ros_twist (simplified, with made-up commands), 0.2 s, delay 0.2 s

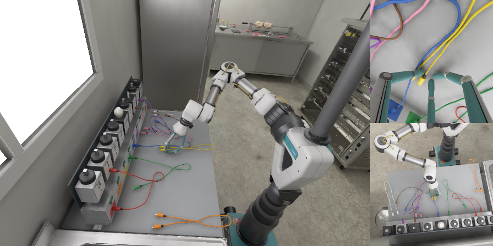R 570 -202 12, 36 11 -93, -27 96 1, 18, tips 0 -26 199, 7 6 198, -9 5 200. Base. Camera 533 520 781, -4 -79 -61, -100 -2 9

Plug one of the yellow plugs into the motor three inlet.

twist: {linear: {x: 0.002, y: 0.000, z: 0.002}, angular: {x: 0.00, y: 0.00, z: 0.00}}
gripper: {position: 0.022}
thumb: {thumb_x: 0.000, thumb_y: -0.005, thumb_z: 0.003}
index: {index_x: 0.016, index_y: -0.001, index_z: 0.003}
middle: {middle_x: 0.000, middle_y: 0.000, middle_z: 0.000}
cmd_vel: {linear: {x: 0.000, y: 0.000}, angular: {z: 0.00}}
